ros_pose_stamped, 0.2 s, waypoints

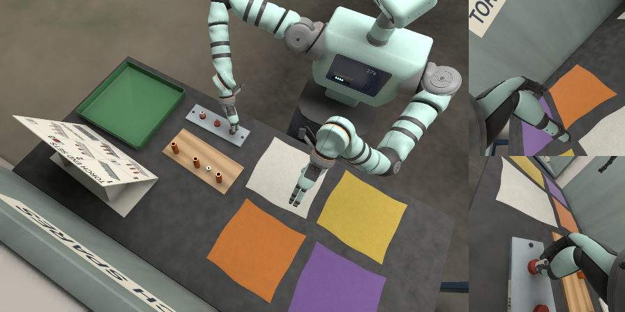R 347 -348 49, 6 -1 -100, 71 71 4, 9, tips 13 29 104, 18 50 105, 4 51 105. L 552 -19 267, 0 0 -100, -100 0 0, 81, tips 13 10 103, 18 -89 104, 3 -89 105. Base. Camera 874 -79 1028, -38 -19 -91, -47 88 2
right_pose: {position: {x: 0.3475, y: -0.3482, z: 0.0488}, orientation: {x: 0.382, y: 0.924, z: 0.008, w: 0.028}}
right_gripper: {position: 0.0091}
right_thumb: {thumb_x: 0.0129, thumb_y: 0.0288, thumb_z: 0.1042}
right_index: {index_x: 0.0175, index_y: 0.0500, index_z: 0.1047}
right_middle: {middle_x: 0.0037, middle_y: 0.0510, middle_z: 0.1054}
left_pose: {position: {x: 0.5516, y: -0.0190, z: 0.2671}, orientation: {x: -0.707, y: 0.707, z: 0.001, w: 0.000}}
left_gripper: {position: 0.0806}
left_thumb: {thumb_x: 0.0127, thumb_y: 0.0103, thumb_z: 0.1033}
left_index: {index_x: 0.0178, index_y: -0.0890, index_z: 0.1043}
left_middle: {middle_x: 0.0035, middle_y: -0.0895, middle_z: 0.1053}
base: {forward: 0.0000, left: 0.0000, turn_left: 0.000}

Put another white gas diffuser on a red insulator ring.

right_pose: {position: {x: 0.3469, y: -0.3480, z: 0.0472}, orientation: {x: 0.383, y: 0.923, z: 0.008, w: 0.028}}
right_gripper: {position: 0.0000}
right_thumb: {thumb_x: 0.0129, thumb_y: 0.0367, thumb_z: 0.1016}
right_index: {index_x: 0.0173, index_y: 0.0470, index_z: 0.1037}
right_middle: {middle_x: 0.0037, middle_y: 0.0468, middle_z: 0.1040}
left_pose: {position: {x: 0.5516, y: -0.0192, z: 0.2671}, orientation: {x: -0.707, y: 0.707, z: 0.001, w: 0.000}}
